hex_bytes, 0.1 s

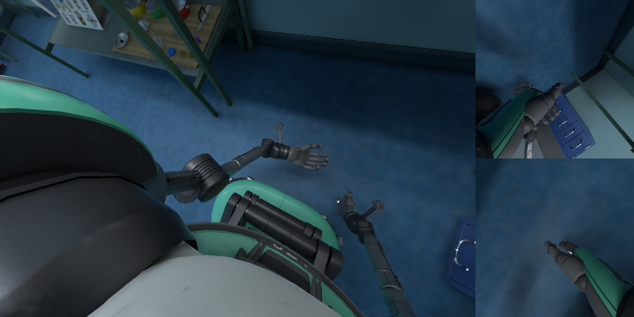R 234 855 -52, -58 57 58, 63 77 -13, 36, tips 69 88 87, 33 134 106, 6 144 112, -21 134 109, -47 115 92. L 168 650 104, 86 -44 -24, -43 -90 10, 0, tips 64 -91 85, 22 -59 116, 5 -60 123, -12 -59 119, -30 -52 101. Base. Head 31 54. Camera 957, -25 95 16, 97 26 0

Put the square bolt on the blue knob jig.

7FE81B813800800800A20800800800800800800800800800800800800800800800800800800800800800FFF800800800800800800800800800800800800800800800800800800800800
